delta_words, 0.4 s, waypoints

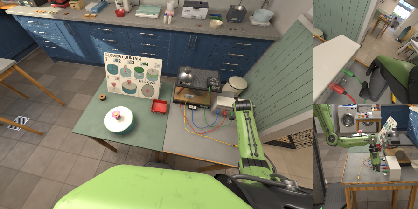R 507 683 311, -10 99 13, 97 13 -19, 10, tips 17 29 106, 17 65 108, 7 44 73, -10 40 65. Base. Camera 743, 0 84 54, 100 0 0

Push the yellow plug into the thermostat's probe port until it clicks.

R left 8 up 4 near 24 ccw 2 tipright 2 close 1t500500500i500500500m499500501r500500501
